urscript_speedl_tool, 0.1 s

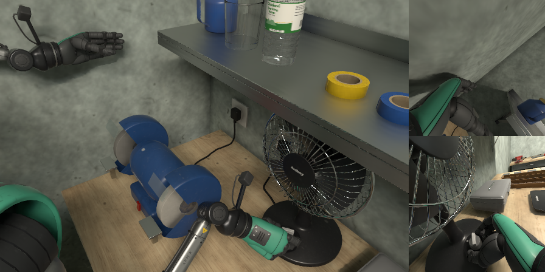R 204 644 496, 55 64 53, 69 0 -72, 26, tips 15 19 125, 15 75 126, 6 43 73, -10 40 63, -22 40 57. L -236 271 803, 100 7 1, 2 -1 -100, 96, tips 15 12 123, 21 -106 124, 4 -106 125, -13 -107 122, -28 -104 102. Camera 697, 0 58 82, 100 0 0

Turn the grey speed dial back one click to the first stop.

speedl(in_tool([-0.002, 0.005, 0.002, 0.50, 0.00, -0.42]), a=5) # right
rq_move(186) # right
set_thumb([0.000, 0.000, 0.000]) # right
set_index([0.000, 0.000, 0.000]) # right
set_middle([0.000, 0.000, 0.000]) # right
set_ring([0.000, 0.000, 0.000]) # right
set_little([0.000, 0.000, 0.000]) # right
speedl(in_tool([0.000, 0.000, 0.000, 0.00, 0.00, 0.00]), a=5) # left
rq_move(0) # left
set_thumb([0.000, 0.000, 0.000]) # left
set_index([0.000, 0.000, 0.000]) # left
set_middle([0.000, 0.000, 0.000]) # left
set_ring([0.000, 0.000, 0.000]) # left
set_little([0.000, 0.000, 0.000]) # left
